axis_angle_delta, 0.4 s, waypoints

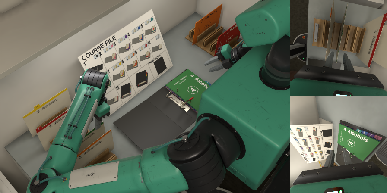R 404 -323 1012, 63 35 -69, -66 -22 -72, 28. L 523 219 1039, 0 18 -98, 100 -3 0, 30. Base. Camera -86 574 2086, 42 -43 -79, -72 -70 0

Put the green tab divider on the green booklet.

right position: 0.0 0.0 0.0
left position: 0.0 0.8 -4.9; rotation: 0.22 -0.59 0.78 0.6; gripper: 1.7
base: 0.0 0.0 0.0
